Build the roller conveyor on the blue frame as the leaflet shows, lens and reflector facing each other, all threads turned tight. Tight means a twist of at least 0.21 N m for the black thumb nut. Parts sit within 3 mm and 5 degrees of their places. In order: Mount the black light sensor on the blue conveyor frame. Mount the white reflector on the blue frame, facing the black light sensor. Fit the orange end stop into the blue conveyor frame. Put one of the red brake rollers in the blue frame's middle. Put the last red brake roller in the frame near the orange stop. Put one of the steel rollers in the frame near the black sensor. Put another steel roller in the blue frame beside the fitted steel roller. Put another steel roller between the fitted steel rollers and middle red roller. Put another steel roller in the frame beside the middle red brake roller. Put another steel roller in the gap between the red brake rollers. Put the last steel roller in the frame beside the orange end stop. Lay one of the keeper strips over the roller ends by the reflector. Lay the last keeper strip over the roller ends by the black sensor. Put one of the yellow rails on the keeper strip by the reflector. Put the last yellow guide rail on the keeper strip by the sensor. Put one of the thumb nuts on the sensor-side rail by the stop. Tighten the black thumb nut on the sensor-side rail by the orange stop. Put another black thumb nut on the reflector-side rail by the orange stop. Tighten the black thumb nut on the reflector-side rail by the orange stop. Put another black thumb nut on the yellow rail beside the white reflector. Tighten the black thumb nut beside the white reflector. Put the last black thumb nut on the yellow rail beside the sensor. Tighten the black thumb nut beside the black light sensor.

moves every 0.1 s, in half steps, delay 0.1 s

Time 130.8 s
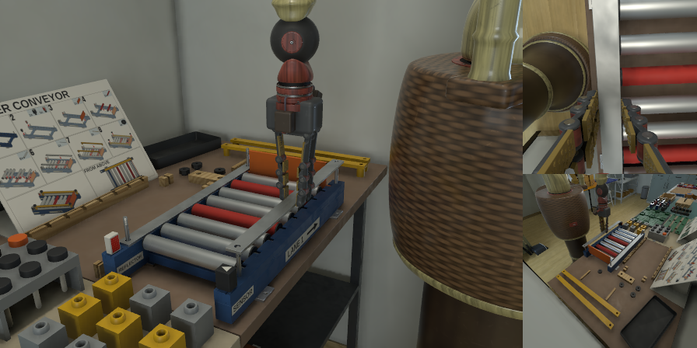C523 R514599458499600500413499549027e527426455

hold
hold
hold
R502506500
R502518500
R502528500
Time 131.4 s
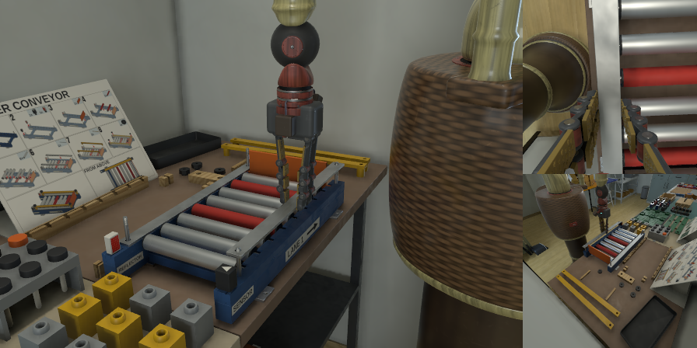C523 R514602458500600500413500549027e525429455

R502532500
R504530499
R504522499
R502512500
R502506500
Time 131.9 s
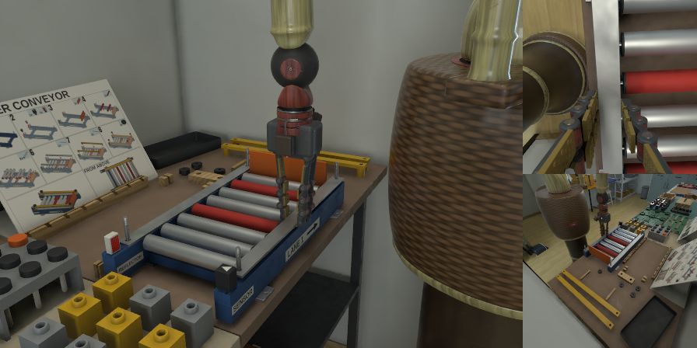C523 R514610458499600500413499549027e522436456

hold
R502498500
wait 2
R502498498500500500510
R502498498500500500508
hold
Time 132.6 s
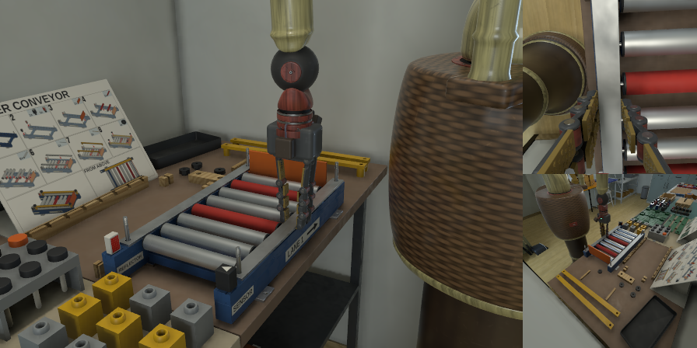C523 R514611458500600500413500549027e521437456

hold
hold
hold
hold
hold
R504478501
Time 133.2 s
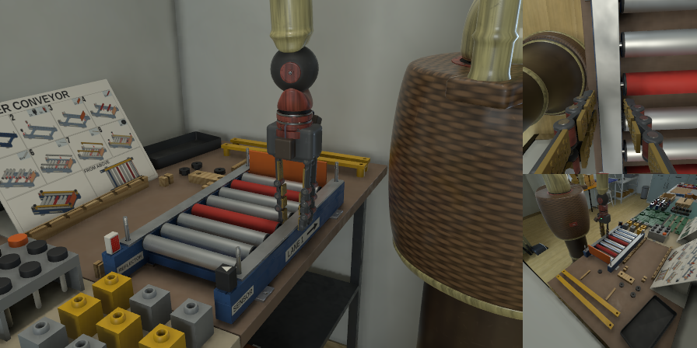C523 R514611458500600500413500549035e521437456

R504458503
R502440516500510500497
R505434535500522500500
R507442566500530500500
R508460592500534500500
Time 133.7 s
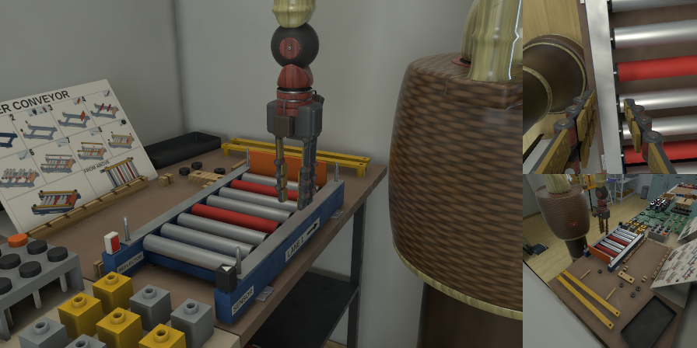C523 R515598463499600500418499558035e531424460

R506476606498536500500
R503486609500538500500
R507492610500538498500
R509496610502536498500
R507498610502538498500
